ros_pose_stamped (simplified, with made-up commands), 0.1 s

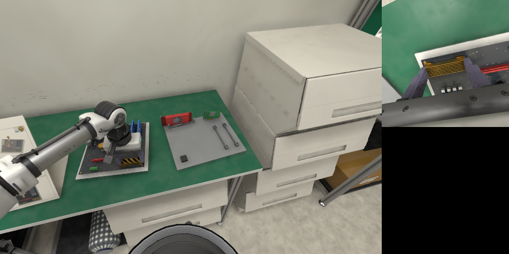R 631 171 41, 0 0 -100, -4 100 0, 68. Base. Camera 250 -8 595, 68 -7 -73, -10 -99 0
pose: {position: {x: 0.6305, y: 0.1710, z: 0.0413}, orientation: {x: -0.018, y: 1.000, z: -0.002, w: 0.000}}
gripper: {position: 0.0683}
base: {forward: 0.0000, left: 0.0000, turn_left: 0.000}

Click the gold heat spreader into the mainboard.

pose: {position: {x: 0.6304, y: 0.1710, z: 0.0423}, orientation: {x: -0.018, y: 1.000, z: -0.001, w: 0.001}}
gripper: {position: 0.0783}
